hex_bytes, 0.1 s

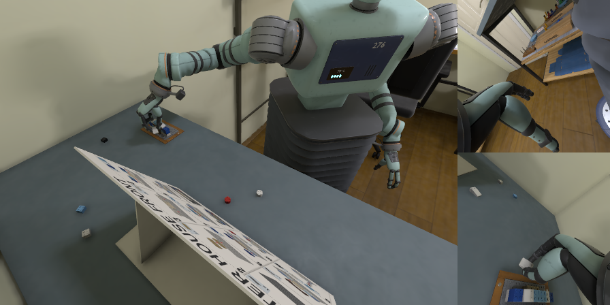R -261 428 587, 0 100 0, -91 0 -42, 5, tips 12 27 104, 13 50 105, 6 38 53. L 601 715 595, 0 100 1, -12 -1 99, 81, tips 13 10 103, 18 -89 104, 3 -90 105. Base. Camera 1286, -3 68 73, 100 4 0

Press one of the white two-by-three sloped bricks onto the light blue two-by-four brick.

7A27C97CA8078046FEFFF800800800800800800800800800800800800800800800000800800800800800800800800800800800800
